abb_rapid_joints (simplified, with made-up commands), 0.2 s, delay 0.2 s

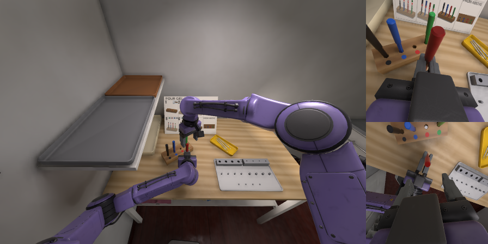R joints 125 -1 46 73 -17 -80 32, 545 2 1013, 0 0 -100, 63 -78 0, 70. L joints 35 17 113 99 -45 92 -134, 568 13 871, 87 4 -50, 5 -100 0, 11. Torso joints 767. Base. Camera 134 6 1492, 76 5 -65, 7 -100 0
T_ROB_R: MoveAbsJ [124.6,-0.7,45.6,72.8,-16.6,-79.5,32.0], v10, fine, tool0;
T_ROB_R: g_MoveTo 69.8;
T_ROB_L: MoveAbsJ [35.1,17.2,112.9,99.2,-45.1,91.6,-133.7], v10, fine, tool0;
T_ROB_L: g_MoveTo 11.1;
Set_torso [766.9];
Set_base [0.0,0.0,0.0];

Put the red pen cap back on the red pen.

T_ROB_R: MoveAbsJ [122.4,-1.8,46.3,62.1,-12.7,-88.0,29.9], v300, fine, tool0;
T_ROB_R: g_MoveTo 93.8;
T_ROB_L: MoveAbsJ [43.5,-2.2,114.2,71.0,-62.6,119.2,-130.4], v600, fine, tool0;
T_ROB_L: g_MoveTo 0.0;
